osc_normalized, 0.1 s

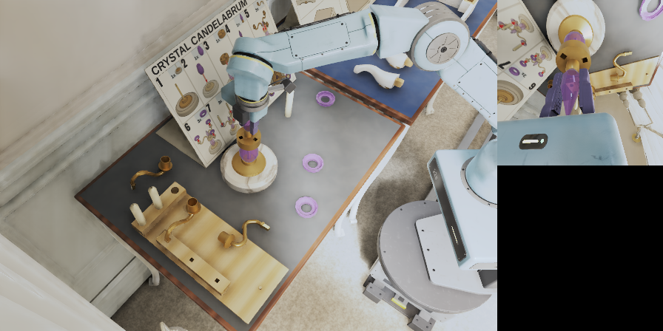R 699 -29 185, 0 0 -100, -69 72 0, 24. Camera 708 526 878, 0 -55 -84, -100 1 -1

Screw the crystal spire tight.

[0.016, 0.005, 0.000, 0.002, 0.002, -0.320, 1.00]
